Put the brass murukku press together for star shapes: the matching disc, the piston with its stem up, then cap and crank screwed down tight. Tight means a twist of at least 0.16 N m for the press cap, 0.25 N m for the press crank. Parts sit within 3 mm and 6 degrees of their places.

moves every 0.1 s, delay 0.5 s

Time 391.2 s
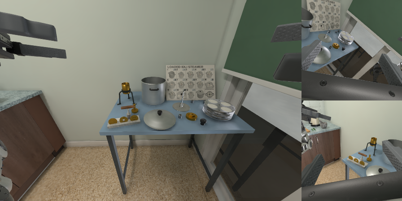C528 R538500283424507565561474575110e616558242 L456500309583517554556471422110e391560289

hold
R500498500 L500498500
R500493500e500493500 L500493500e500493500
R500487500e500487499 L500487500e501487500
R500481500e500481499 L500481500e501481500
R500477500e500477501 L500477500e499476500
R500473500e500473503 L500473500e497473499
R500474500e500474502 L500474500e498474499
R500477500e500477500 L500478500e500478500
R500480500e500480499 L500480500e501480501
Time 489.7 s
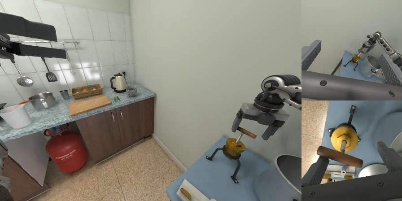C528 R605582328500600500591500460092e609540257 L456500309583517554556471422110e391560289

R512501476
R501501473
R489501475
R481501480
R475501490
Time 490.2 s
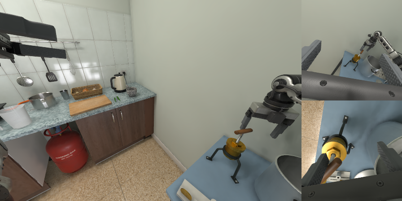C528 R618582327500600500591500459092e610539256 L456500309583517554556471422110e391560289

R473501500
R475501511
R480501520
R490500526
R501500528
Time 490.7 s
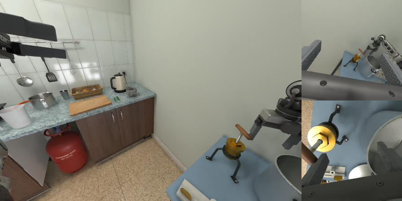C528 R613583317501600500591500459092e617541246 L456500309583517554556471422110e391560289

R512501524
R520501518
R526501507
R527501498
R524501487
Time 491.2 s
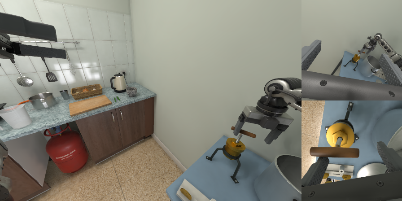C528 R604583325500600500591500460092e612541253 L456500309583517554556471422110e391560289

R518501479
R508501474
R497501473
R487501477
R479501483
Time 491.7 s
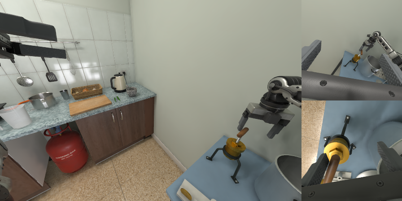C528 R615584330500600500591500460092e607539259 L456500309583517554556471422110e391560289

R474501493
R473501503
R477500514
R483500522
R493500527
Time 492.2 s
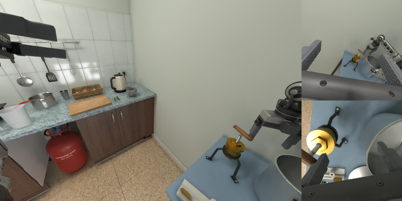C528 R614584317500600500591500459092e617542246 L456500309583517554556471422110e391560289

R500501527
R494501517
R484501507
R486500501
R494500500
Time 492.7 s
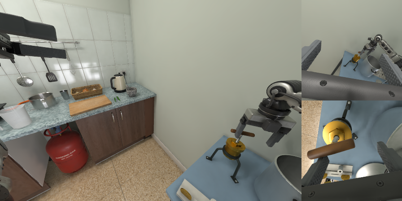C528 R604585324500600500591500459092e612542254 L456500309583517554556471422110e391560289

hold
R500500500500500500466
R500500500
hold
hold
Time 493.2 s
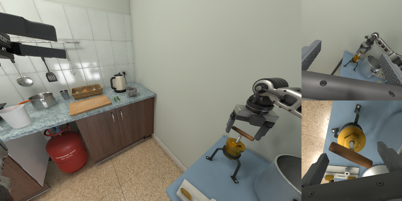C528 R600585329500600500591500459092e608541258 L456500309583517554556471422110e391560289

hold
hold
R500500500500517500500
R500500500500534500500
R500500500500541500500
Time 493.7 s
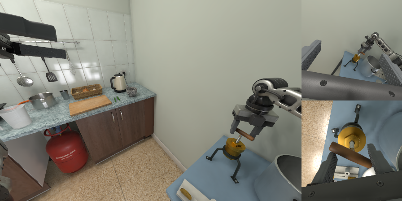C528 R600585329500600500591500459058e608541258 L456500309583517554556471422110e391560289

R500500500500541500500
R500500500500541500500
R500500500500541500500
R500500500500536500500
R500500500500530500500
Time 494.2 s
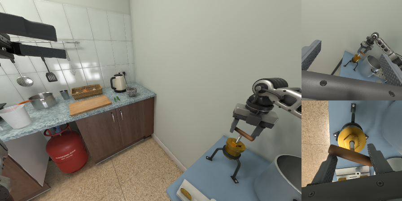C528 R600585329500600500569500427058e608542258 L456500309583517554556471422110e391560289

R499500500500524500500
R499500500500518500500
R499500500500511501500
R500500500500500500500
hold
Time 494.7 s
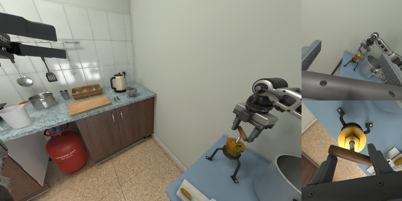C528 R600585329500600500514500401058e607543258 L456500309583517554556471422110e391560289

hold
hold
hold
R500500500500494500526
R500498500500488500500
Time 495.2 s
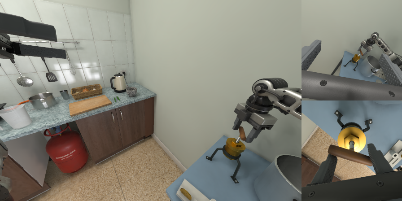C528 R600585329501600500503500400058e607543258 L456500309583517554556471422110e391560289

R500488500500491500500
R500477499501497500500
R503473494506499497500
R507476488512500495500
R509484484516500494500
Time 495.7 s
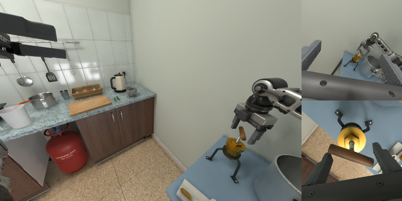C528 R600585329501600500511500401084e607542258 L456500309583517554556471422110e391560289

R510492483518500493500
R510495483518500493500
R509494483518500493500
R509494483518500493500
R509493483518500493500
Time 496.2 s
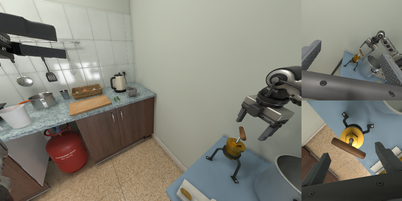C528 R602574326506599512514511402084e612539253 L456500309583517554556471422110e391560289

R509493482518500493500
R508493483517500493500
R506494486514500494500
R504496490510500496500
R502498495505500498500
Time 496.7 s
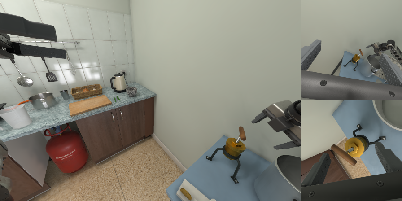C528 R607570315520586548518544412084e625543226 L456500309583517553556471422110e391560289

hold
hold
hold
hold
hold
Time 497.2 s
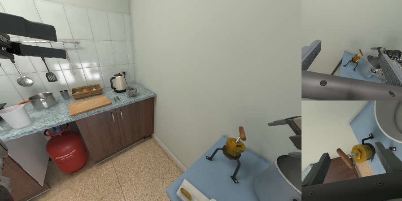C528 R610567309527571565523561424084e628544210 L456500309583517554556471422110e391560289

hold
hold
hold
hold
hold
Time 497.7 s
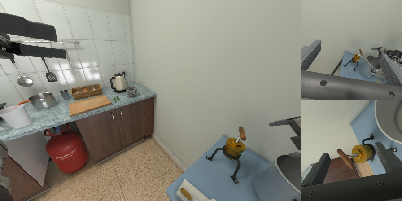C528 R610567309527571565523561424084e628544210 L456500309583517554556471422110e391560289

hold
hold
hold
hold
hold
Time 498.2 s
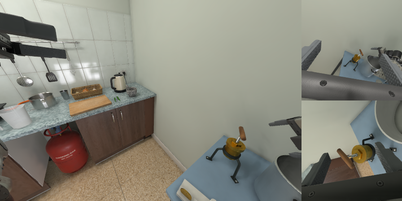C528 R610567309527571565523561424084e628544210 L456500309583517554556471422110e391560289

hold
hold
hold
hold
hold
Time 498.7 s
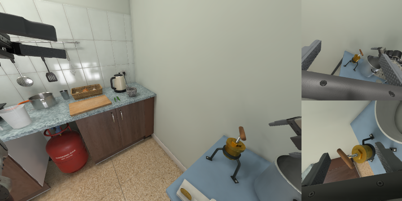C528 R610567309527571565523561424084e628544210 L456500309583517554556471422110e391560289

done
